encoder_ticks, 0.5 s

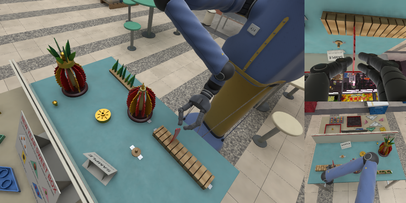R joints 94 3 -118 121 -67 -64 98, 662 186 182, 74 32 -59, -35 93 6, 12, tips 0 -18 176, 15 16 178, -15 17 178. Torso joints 795. Base. Camera 1059 447 813, -37 -54 -76, -90 42 13
3119,2083,707,3430,1282,1318,3165,12,0,-18,176,15,16,178,-15,17,178,795,0,0,2048

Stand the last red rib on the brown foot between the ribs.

3117,2096,699,3410,1353,1322,3090,12,0,-18,176,15,16,178,-15,17,177,795,0,0,2048
